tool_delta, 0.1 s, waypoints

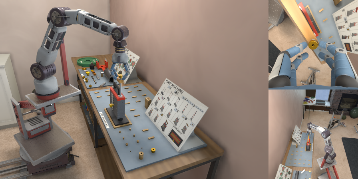R -68 442 1062, 0 100 0, 100 0 -9, 31, tips 18 -24 147, 18 24 147, -18 23 146, -18 -23 147. Base. Camera 798, 2 44 90, 100 -4 0

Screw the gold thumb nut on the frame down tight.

R505511500500500414499t500500500i500500500m500500500r500500500 B500500500
